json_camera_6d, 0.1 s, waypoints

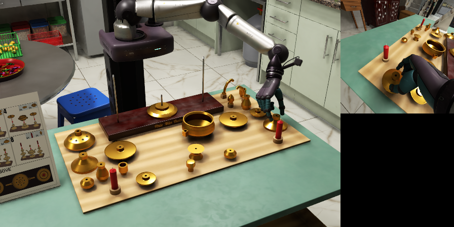R 393 6 1469, 29 94 17, -77 34 -54, 33, tips 15 13 125, 15 78 126, 6 44 74, -10 41 66, -21 39 60. Base. Camera 809, -3 -86 -50
{"arm": {"position": [0.393, 0.006, 1.469], "rotation": [0.565, -0.027, -0.825, -0.771, 0.338, -0.539], "gripper": 0.033, "thumb": [0.015, 0.013, 0.125], "index": [0.015, 0.078, 0.126], "middle": [0.006, 0.044, 0.074], "ring": [-0.010, 0.041, 0.066], "little": [-0.021, 0.039, 0.060]}, "base": [0.000, 0.000, 0.000]}

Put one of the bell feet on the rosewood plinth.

{"arm": {"position": [0.393, 0.008, 1.470], "rotation": [0.568, -0.027, -0.823, -0.769, 0.337, -0.542], "gripper": 0.025, "thumb": [0.015, 0.018, 0.125], "index": [0.015, 0.070, 0.126], "middle": [0.006, 0.044, 0.074], "ring": [-0.010, 0.040, 0.066], "little": [-0.022, 0.039, 0.059]}, "base": [0.000, 0.000, 0.000]}
